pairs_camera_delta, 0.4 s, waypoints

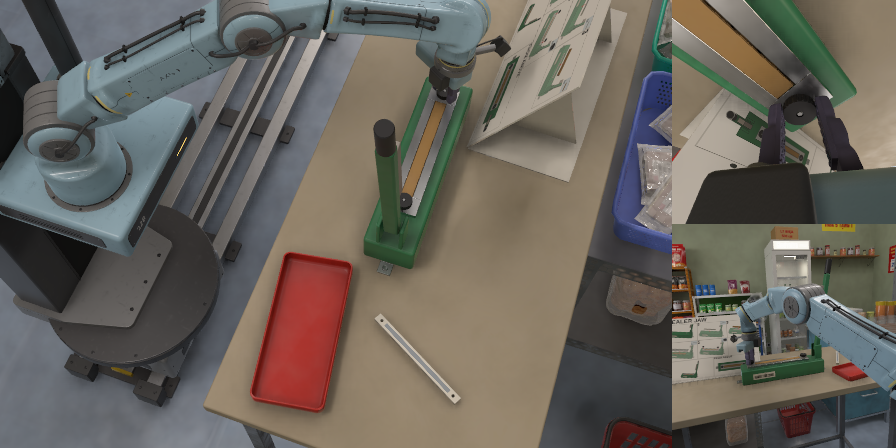R 202 -230 1507, 3 46 89, -61 -70 38, 27. Base. Camera 1329, -3 -46 -89

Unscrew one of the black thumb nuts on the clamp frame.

position x=+5 y=-9 z=+3 rotation rx=-1.5 ry=-22.2 rz=-43.4 grip=-6 | base forward=+0 left=+0 turn_left=+0.0
